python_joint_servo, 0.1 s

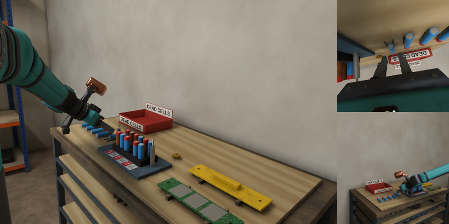R joints -21 -6 120 -58 52 91, 668 74 59, 61 -48 -63, 61 79 0, 32. Base. Camera -169 -297 377, 95 16 -26, 18 -98 5
arm.servo_j([-0.366, -0.111, 2.086, -1.010, 0.905, 1.583])
arm.gripper.move(0.032)
base.move(0.000, 0.000, 0.000)

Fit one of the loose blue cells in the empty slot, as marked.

arm.servo_j([-0.364, -0.108, 2.090, -1.016, 0.899, 1.589])
